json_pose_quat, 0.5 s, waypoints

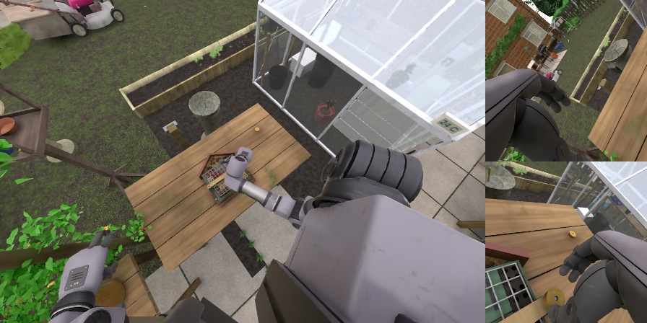R 357 -332 132, 1 0 -100, 19 -98 1, 41, tips 15 19 124, 23 75 125, 5 75 126, -11 40 66, -27 38 59. L 480 201 422, 34 -2 -94, -63 74 -24, 72, tips 15 -4 124, 24 -90 126, 5 -90 125, -11 -40 66, -27 -38 59. Base. Head -60 69. Camera 188 -48 954, 18 -31 -93, -87 -50 0
{"right": {"position": [0.357, -0.332, 0.132], "rotation": [0.003, 0.995, 0.096, 0.007], "gripper": 0.041, "thumb": [0.015, 0.019, 0.124], "index": [0.023, 0.075, 0.125], "middle": [0.005, 0.075, 0.126], "ring": [-0.011, 0.040, 0.066], "little": [-0.027, 0.038, 0.059]}, "left": {"position": [0.480, 0.201, 0.422], "rotation": [0.159, -0.353, 0.919, -0.070], "gripper": 0.072, "thumb": [0.015, -0.004, 0.124], "index": [0.024, -0.090, 0.126], "middle": [0.005, -0.090, 0.125], "ring": [-0.011, -0.040, 0.066], "little": [-0.027, -0.038, 0.059]}, "base": [0.000, 0.000, 0.000], "head": [-1.050, 1.200]}

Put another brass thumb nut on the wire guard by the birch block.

{"right": {"position": [0.388, -0.528, 0.126], "rotation": [0.089, 0.935, 0.338, 0.061], "gripper": 0.043, "thumb": [0.015, 0.018, 0.124], "index": [0.023, 0.076, 0.126], "middle": [0.005, 0.076, 0.125]}, "left": {"position": [0.480, 0.200, 0.422]}}
